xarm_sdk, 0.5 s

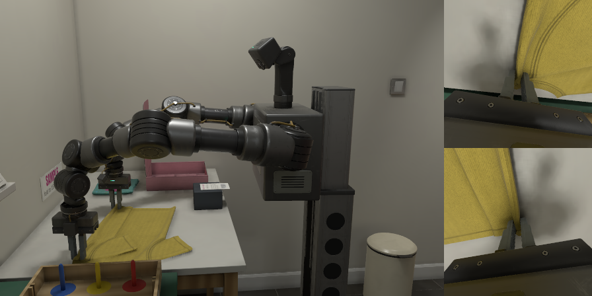R 658 -90 24, 0 0 -100, 100 -1 0, 13. L 663 291 25, 0 0 -100, -100 1 0, 14. Base. Camera 271 1254 534, -1 -98 -21, -100 1 0
right.set_servo_cartesian([658.5, -90.0, 24.2, 180.0, 0.0, 89.4])
right.set_gripper_position(97)
left.set_servo_cartesian([663.4, 290.8, 24.8, -179.9, -0.2, -90.6])
left.set_gripper_position(109)
base.move(0.0, 0.0, 0.0)

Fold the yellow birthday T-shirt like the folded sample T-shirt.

right.set_servo_cartesian([659.7, -89.9, 27.4, 180.0, 0.0, 89.4])
right.set_gripper_position(308)
left.set_servo_cartesian([664.7, 290.8, 28.0, -179.8, -0.2, -90.6])
left.set_gripper_position(310)
